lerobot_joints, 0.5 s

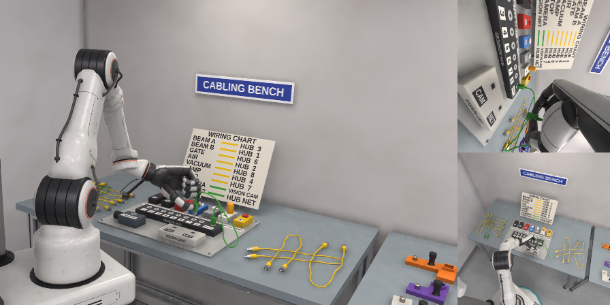R joints -43 28 117 -108 73 52, 589 163 135, 25 -81 -52, 96 29 1, 1, tips 24 51 155, 26 82 157, 9 64 89, -14 61 79, -31 60 72. Torso joints 573. Base. Camera -343 -965 671, 67 71 -22, 74 -68 6
{"j1.pos": -43.5, "j2.pos": 28.1, "j3.pos": 117.4, "j4.pos": -107.8, "j5.pos": 72.5, "j6.pos": 52.0, "grip.pos": 1, "thumb_x.pos": 24.1, "thumb_y.pos": 50.6, "thumb_z.pos": 154.6, "index_x.pos": 26.2, "index_y.pos": 81.7, "index_z.pos": 157.2, "middle_x.pos": 9.2, "middle_y.pos": 63.9, "middle_z.pos": 88.9, "ring_x.pos": -14.3, "ring_y.pos": 61.2, "ring_z.pos": 79.0, "little_x.pos": -31.5, "little_y.pos": 60.0, "little_z.pos": 71.6, "t1.pos": 572.6, "forward.pos": 0.0, "left.pos": 0.0, "turn_left.pos": 0.0}

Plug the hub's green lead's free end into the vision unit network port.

{"j1.pos": -43.5, "j2.pos": 33.7, "j3.pos": 117.1, "j4.pos": -110.5, "j5.pos": 71.8, "j6.pos": 57.9, "grip.pos": 0, "thumb_x.pos": 27.4, "thumb_y.pos": 64.6, "thumb_z.pos": 147.4, "index_x.pos": 28.1, "index_y.pos": 66.6, "index_z.pos": 148.1, "middle_x.pos": 9.2, "middle_y.pos": 64.7, "middle_z.pos": 88.8, "ring_x.pos": -14.5, "ring_y.pos": 61.6, "ring_z.pos": 78.9, "little_x.pos": -30.9, "little_y.pos": 60.0, "little_z.pos": 71.6, "t1.pos": 572.6, "forward.pos": 0.0, "left.pos": 0.0, "turn_left.pos": 0.0}
